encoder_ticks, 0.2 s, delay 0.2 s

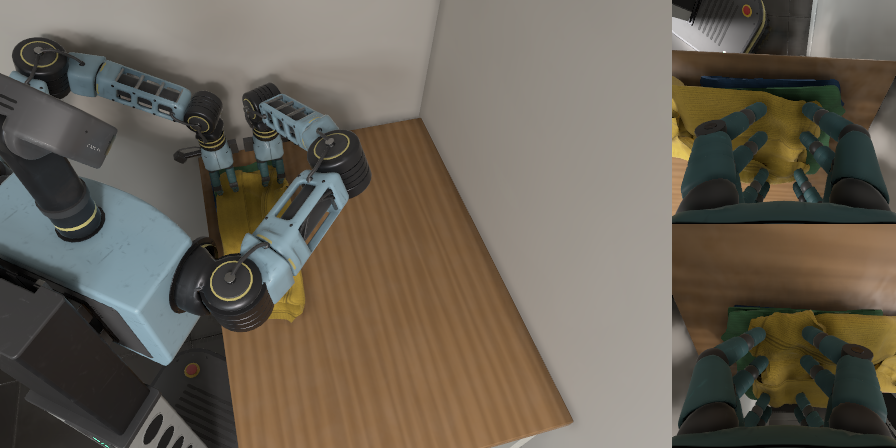R joints 97 15 -110 79 -78 73 22, 503 -33 75, -2 2 -100, -77 -64 0, 37, tips 18 -27 131, 19 27 132, -19 27 131, -19 -26 131. L joints 100 26 -111 104 -86 70 115, 436 53 75, 2 -3 -100, 77 64 0, 36, tips 19 27 132, 19 -26 131, -19 -27 131, -19 27 131. Torso joints 667. Base. Camera -193 -502 1033, 53 22 -82, 40 -92 1
3154,2221,792,2952,1164,2873,2293,37,18,-27,131,19,27,132,-19,27,131,-19,-26,131,3188,2342,781,3226,1072,2840,3359,36,19,27,132,19,-26,131,-19,-27,131,-19,27,131,667,0,0,2048

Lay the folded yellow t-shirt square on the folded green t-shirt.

3187,2240,811,2982,1181,2904,2278,37,19,-27,131,19,26,131,-19,27,131,-19,-26,131,3220,2351,807,3247,1103,2873,3365,37,19,27,131,19,-27,131,-19,-27,131,-19,26,132,667,0,0,2048
